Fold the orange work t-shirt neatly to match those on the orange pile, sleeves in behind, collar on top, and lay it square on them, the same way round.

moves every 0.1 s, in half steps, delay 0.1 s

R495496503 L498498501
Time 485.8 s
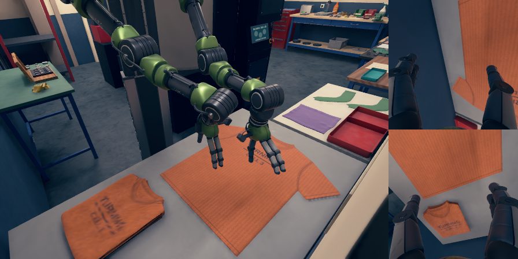C535 R511620390500600500541500409126t500425646i512574647m488574647e453540427 L558623375519588456464548580126t500575645i512426647m488426647e518560465

B499504504
B498514513
B496527526
B494539539
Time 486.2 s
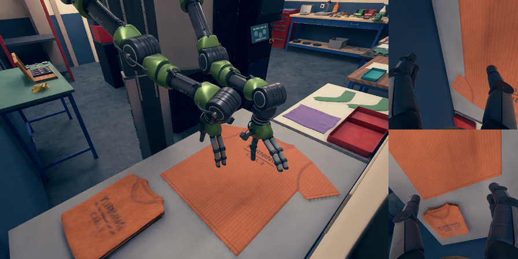C535 R515620393500600501543500410126t500425646i512574647m488574647e457539428 L563623379521588457463548580126t500575645i512426647m488426647e521560467

B491548548
B490553553
B490554553
B491551550
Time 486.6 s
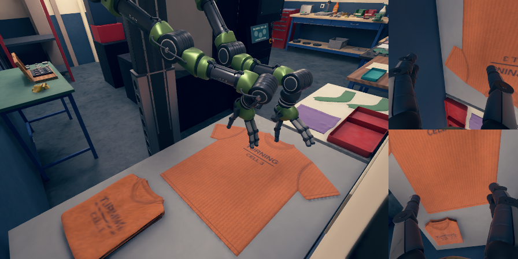C535 R551620418500600500555500416126t500425646i512574647m488574647e483539443 L600623412526588460451548573126t500575645i512426647m488426647e542560490

B492543542
R483496496 B494531532
B497518519
L489496493
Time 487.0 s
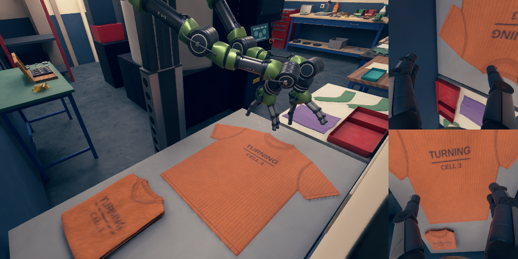C535 R574620442499600500564500423126t500425646i512574647m488574647e507540460 L624623441530588463444548567126t500575645i512426647m488426647e559560514

hold
hold
hold
hold
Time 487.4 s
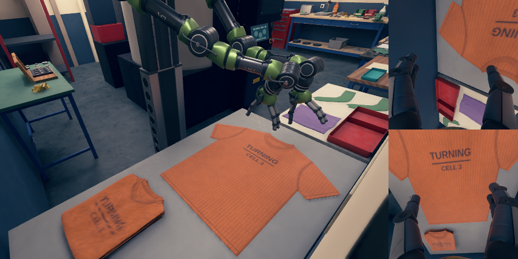C535 R574620441500600500564500423126t500425646i512574647m488574647e509540462 L623623440531588464444548567126t500575645i512426647m488426647e561560516

hold
hold
hold
hold
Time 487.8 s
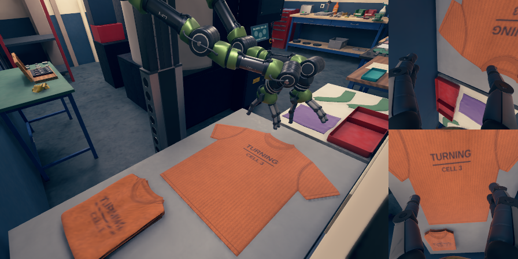C535 R575620443500600500564500423126t500425646i512574647m488574647e509539462 L625623442531588463443548567126t500575645i512426647m488426647e561560516

hold
R483512479494514500500t500507500i500493500m500493500 L505504512497486495500t500492500i500508500m500508500
R473526458485526500500t500512500i500488500m500488500 L516512527494472492500t500488500i500512500m500512500
R463536441480538499500t500511500i500489500m500489500 L523520539492460490500t500489500i500511500m500511500
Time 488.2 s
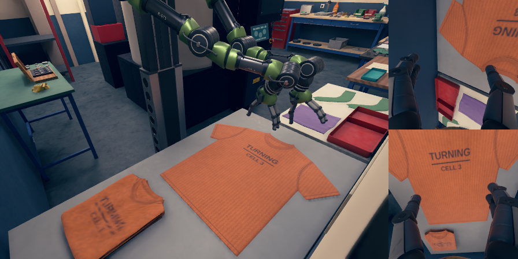C535 R574621440500600499562499421122t500429646i512569647m488569647e509540462 L625623441533587464442549565122t500570646i512431647m488431647e561560516

R456540435477542500500t500510499i500490499m500490499 L523520541492454490500t500489500i500511500m500511500
R452538434479544501500t500511500i500489500m500489500 L522518543492454490500t500489500i500511500m500511500
R451538434479544501500t500511500i500489500m500489500 L520518542492452490500t500489500i500511500m500511500
R448536435482544500500t500512500i500488500m500488500 L517518546492454490500t500489500i500511500m500511500
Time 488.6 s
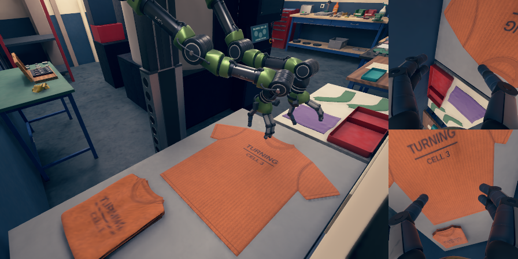C535 R568627430497599487543490410093t500444646i512554647m488554647e503547460 L629626448546584470431555547093t500556646i512446647m488446647e558564521

R447536439480546499500t500511500i500489500m500489500 L516518545492452492500t500489500i500511500m500511500
R444534443482546500500t500503500i500498500m500498500 L513518549492454492500t500497500i500502500m500502500
R443532447482546500500t500514498i500489499m500489499 L513516549489454493500t500486498i500511499m500511499
R442530450484546500500t500502500i500498500m500498500 L508516551489454493500t500499500i500501500m500501500
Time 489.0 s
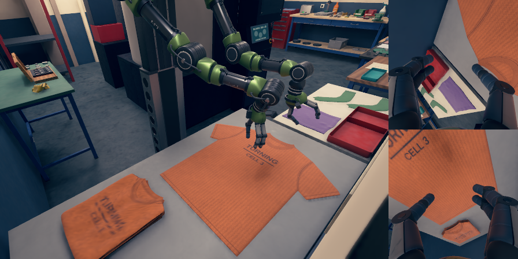C535 R560633419493597478519480404073t500455646i512545647m488545647e496554459 L632630456556580480424560526073t500546646i512455647m488455647e556568526

R440530452484546500500t500515498i500488499m500488499 L506514551489452493500t500486498i500511499m500511499
R439528456484546500500t500497500i500501500m500501500 L503516552489452495500t500502500i500499500m500499500
R436526457485546500500 L501516552489452495500t500503500
R437526462486546499500t500493501 L499516551488454497500
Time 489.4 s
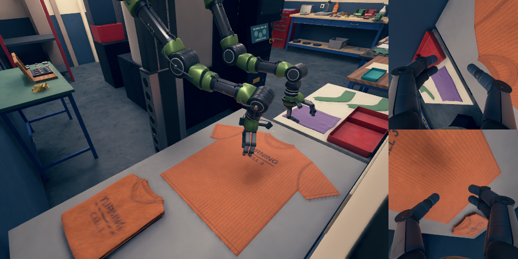C535 R551638411486595472494471404058t500463645i512538646m488538646e488560458 L634632464562578490422563501059t500538645i512462646m488462646e553572531

R435524463486546499500 L495516552488454497500
R436524467486546499500 L493516552488454497500
R433522471488546497500 L491516553488454497500
R434522475488548497500 L489514551488454499500
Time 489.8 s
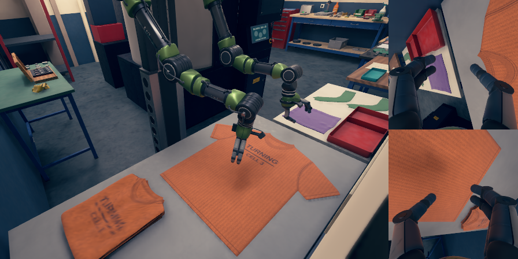C535 R541642405479593470470465411066t500458646i512540646m488540646e481565459 L634635472565576502426563478065t500542645i512459647m488459647e549575536

R434520477488548497500 L487514552488454499500
R435520480490548498500 L483514549487454501500
R435518482491548496500 L482516549485454500500
R436518484491548496500 L480516548485454500500
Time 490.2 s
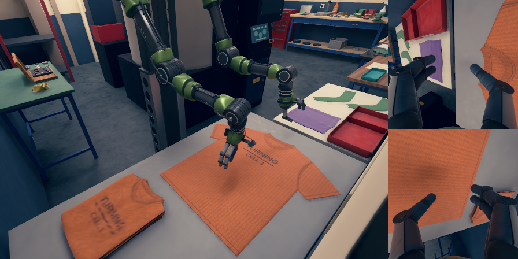C535 R530646401473592471447461425066t500458646i512540646m488540646e473570461 L632638481563577513435561455065t500542645i512459647m488459647e546578540

R435516488491548496500 L478516548485454500500
R435516490491546496500 L476514548485454502500
R436514492493546494500 L474514545485454502500
R437514495494546492500 L472514545484454504500
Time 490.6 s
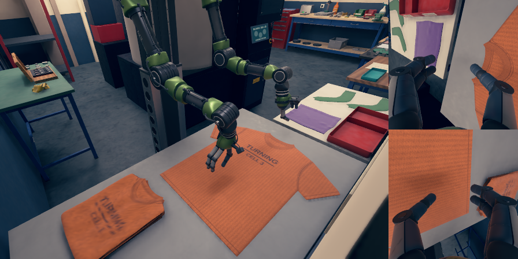C535 R520649399468591475429459443066t500458646i512540646m488540646e466574463 L628641488557579522448556435065t500542645i512459647m488459647e542580545

R439512497494548492500 L471516542484456504500
R440512501494548492500 L469516540483456504500
R440510501494548492500 L468514537483456504500
R441510504494548492500 L466514537483456504500
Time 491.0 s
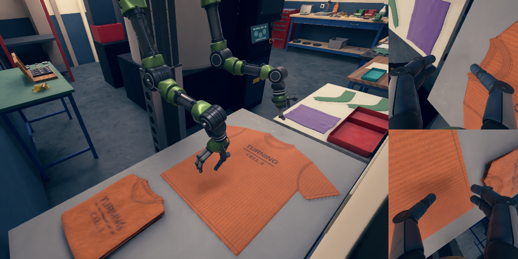C535 R511651399466592481415461465066t500458646i512540646m488540646e459578467 L624643495549582528465548420065t500542645i512459647m488459647e538582549

R443508504494548490500 L467512535482456506500
R445506507494546490500 L465512532482456506500
R447506507495546488500 L464512530482456508500
R448504510495546488500 L464512528480456507500
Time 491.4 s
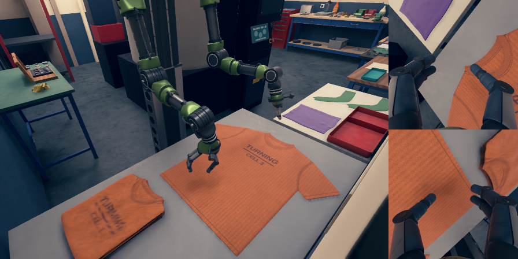C535 R502652399467593487407465490066t500458646i512540646m488540646e453581472 L618646500539587531485539409065t500542645i512459647m488459647e533583554

R450504512497548487500 L463512526480456507500
R451502513497546487500 L463510524480456507500
R453500513497546487500 L462508521480458507500
R455498514495546486500 L460506519479458509500
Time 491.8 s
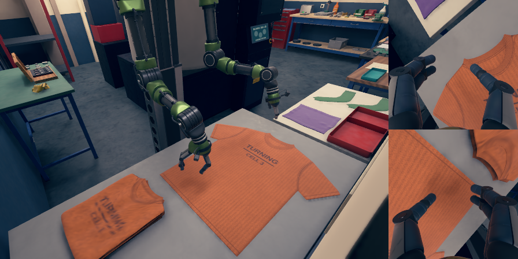C535 R494653401471596494405472515066t500458646i512540646m488540646e446583478 L612648504528592529507528404065t500542645i512459647m488459647e529584558

R457496514496546484500 L461506517479458509500
R459494515496546483500 L461504515477458509500
R459494515496546483500 L462504513477460509500
R461492515496544483500 L462502511477460511500
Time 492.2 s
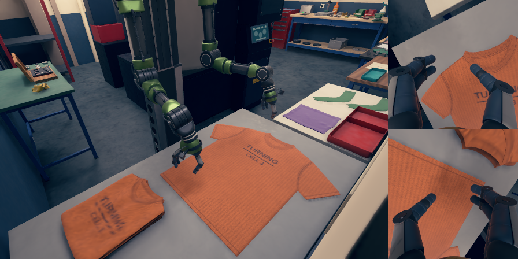C535 R487653403479598499410481539066t500458646i512540646m488540646e441584484 L606649506517596523528518406065t500542645i512459647m488459647e524585562

R463490516496544483500 L463500509477460511500
R465486516497544481500 L464498505475460510500
R467484516497544479500 L464498505475460510500
R467482516497544479500 L466494504474460512500
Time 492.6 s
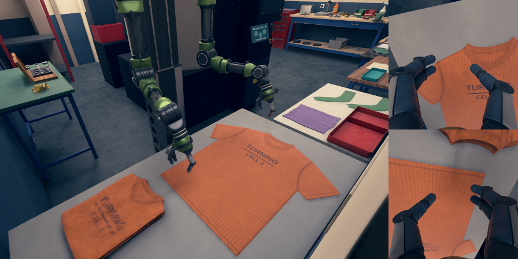C535 R482651405489599501421491561066t500458646i512540646m488540646e437585492 L600649507508599512548507412065t500542645i512459647m488459647e518585566

R470482513497540479500 L468494502476462513500
R479486511498530485500 L477494500482474508500
hold
R497496503499506498500 L494498500
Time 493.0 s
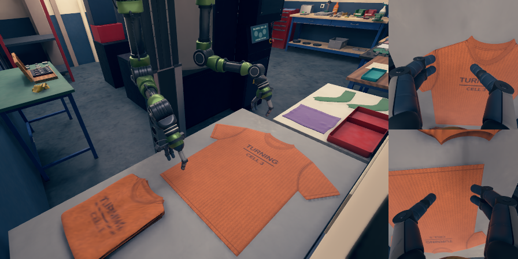C535 R478649407500600501435499576066t500458646i512540646m488540646e433585499 L595648507501600501563500422065t500542645i512459647m488459647e514584569

hold
hold
hold
hold
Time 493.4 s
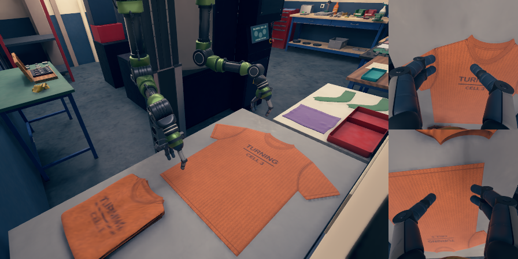C535 R478649407500600501436500577066t500458646i512540646m488540646e433585500 L595648507500600500564500423065t500542645i512459647m488459647e513584570

hold
R497498503 L497498505
R497498503
hold
hold
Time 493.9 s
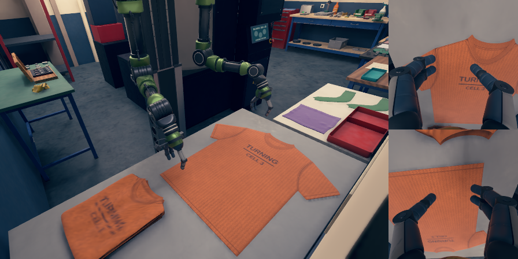C535 R478649408500600500436500577066t500458646i512540646m488540646e433585500 L595648507501600500564500423065t500542645i512459647m488459647e512584570

L500498502
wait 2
R498502501 L500502502
R498512501e500514500 L500512502e502514499
R498530501e500530500 L500530502e502532499
R500548502e500548500 L498548501e502548499
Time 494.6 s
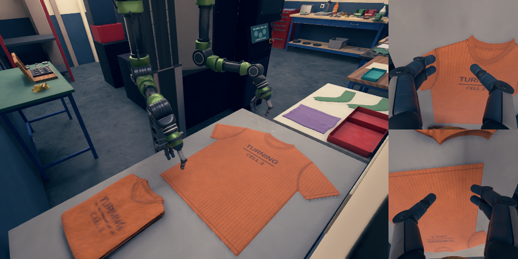C535 R478649408500600500436500577066t500458646i512540646m488540646e433585500 L595649508501600500564500423065t500542645i512459647m488459647e512585570

R500564502e500556500 L498564501e502556499
R500566502e500558500 L498566500e502558499
R500564502e500558500 L500564502e502558499
R500558502e500558500 L500558502e502558499
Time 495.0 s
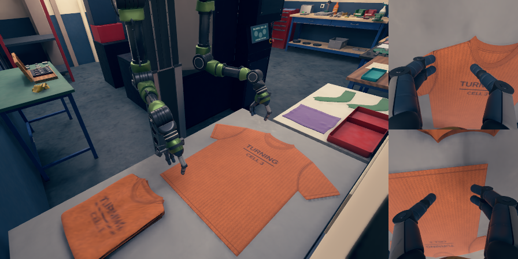C535 R478658408500600501436500577066t500458646i512540646m488540646e433593500 L595658508500600500564500423065t500542645i512459647m488459647e513593570

R498556501e500558500 L500556502e502558499
R498556501e500558500 L498556501e502558499
R498554500e500558500 L498552501e502558499
R500544500e500558500 L498544501e500558500
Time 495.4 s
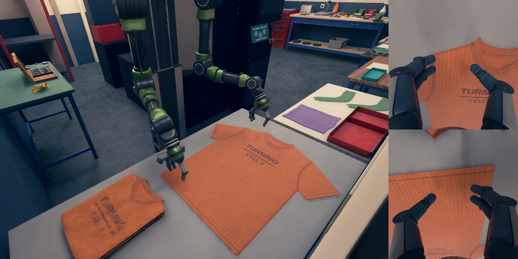C535 R478668408500600500436500577066t500458646i512540646m488540646e433602500 L595667508500600500564500423065t500542645i512459647m488459647e513602570

R500528500e500542500 L500528502e500542500
hold
hold
hold
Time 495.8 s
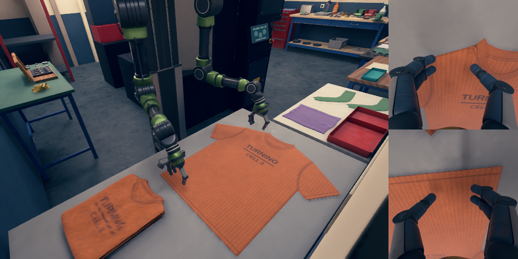C535 R478673408500600500436500577066t500458646i512540646m488540646e433609500 L595673508501600500564500423065t500542645i512459647m488459647e512609570

R494510500t500502500i500497500m500497500 L493512496500498500500t500497500i500503500m500503500
R490520500t500504500 L487522493t500496500
R488528499t500513498i500490499m500490499 L484530490t500487498i500509499m500509499
R488530499t500504500i500497500m500497500 L484530490t500496500i500503500m500503500
